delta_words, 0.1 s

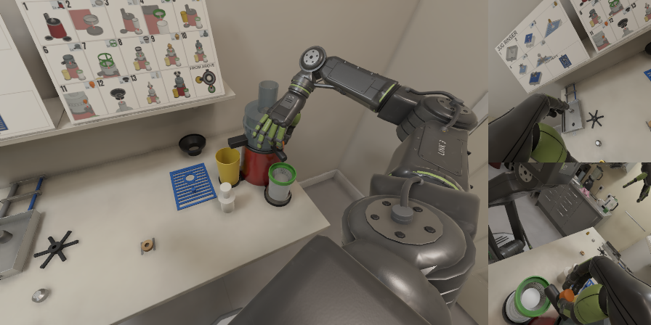R 112 380 453, -5 100 -5, -70 -7 -71, 12, tips 18 36 124, 23 62 124, 4 63 122, -13 115 119, -35 118 91. L -401 183 95, 0 100 0, 64 0 -77, 96, tips 15 12 123, 21 -106 124, 4 -106 125, -13 -107 122, -28 -104 102. Base. Head -40 46. Camera 606, 0 72 70, 100 0 0

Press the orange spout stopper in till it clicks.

R right 1 tipaway 0 close 12t501523490i499493496m500494496r500500500l500500500 L right 0 B500500500
